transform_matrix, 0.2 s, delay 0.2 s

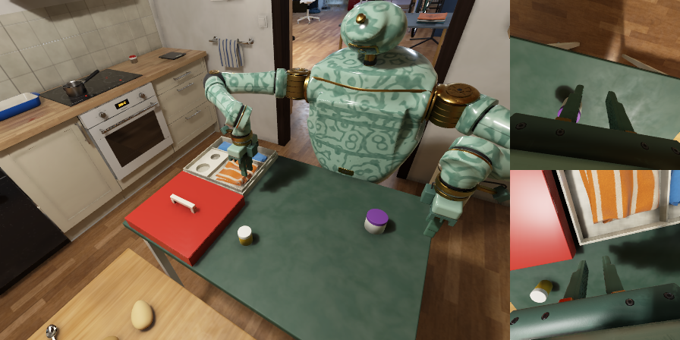R 415 -273 120, 1 0 -100, -100 -3 -1, 24. L 396 274 134, 0 -1 -100, 100 2 0, 37. Base. Camera 932 166 681, -61 -47 -64, -54 83 -10
right matrix: 0.028 -1.000 0.010 0.415 -1.000 -0.028 0.004 -0.273 -0.003 -0.010 -1.000 0.120; gripper: 0.024
left matrix: -0.016 1.000 -0.003 0.396 1.000 0.016 -0.006 0.274 -0.006 -0.003 -1.000 0.134; gripper: 0.037
base: 0.000 0.000 0.000

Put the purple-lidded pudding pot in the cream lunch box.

right matrix: 0.028 -1.000 0.010 0.406 -1.000 -0.028 0.004 -0.211 -0.003 -0.010 -1.000 0.120; gripper: 0.038
